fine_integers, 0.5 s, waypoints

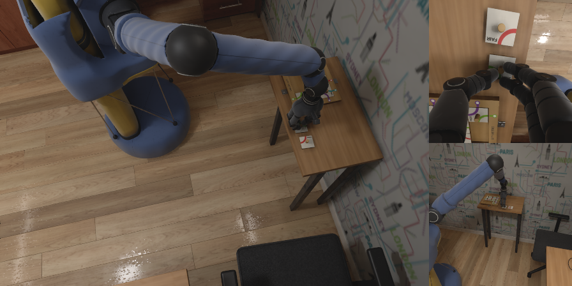R 533 -766 811, 0 0 -100, -97 26 0, 3, tips 0 -15 177, 15 14 179, -15 9 178. Base. Camera 5 -1180 1994, 14 38 -91, 89 -45 -5
53328,-76592,81071,19169,-24888,51,330,0,-1472,17680,1517,1355,17863,-1517,861,17779,0,0,0

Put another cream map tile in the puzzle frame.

53419,-76412,83116,18838,-25135,24,0,0,-797,17486,1517,861,17676,-1517,833,17707,6,0,1
